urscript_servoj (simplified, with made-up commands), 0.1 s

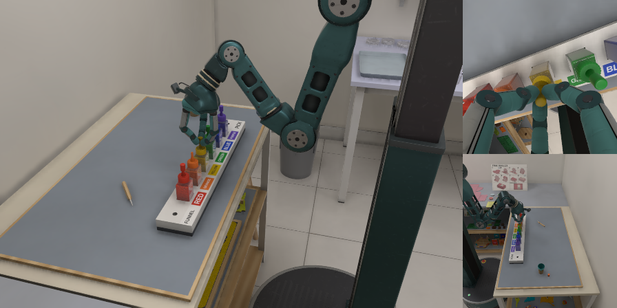R joints -3 5 137 28 -104 156, 397 75 136, 6 5 -100, -72 -69 -8, 5, tips 0 -10 150, 10 6 151, -10 6 150. Torso joints 675. Base. Camera -28 949 706, 30 -79 -54, -93 -36 -1
servoj([-0.0562, 0.0955, 2.3871, 0.4860, -1.8098, 2.7200])
rq_move(246)
set_thumb([0.000, -0.010, 0.150])
set_index([0.010, 0.006, 0.151])
set_middle([-0.010, 0.006, 0.150])
set_torso([0.675])
set_base([0.000, 0.000, 0.0000])

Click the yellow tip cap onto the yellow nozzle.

servoj([-0.0559, 0.0964, 2.3681, 0.4830, -1.8093, 2.7169])
rq_move(217)
set_thumb([0.000, 0.013, 0.136])
set_index([-0.021, -0.011, 0.126])
set_middle([0.019, -0.011, 0.127])
set_torso([0.674])
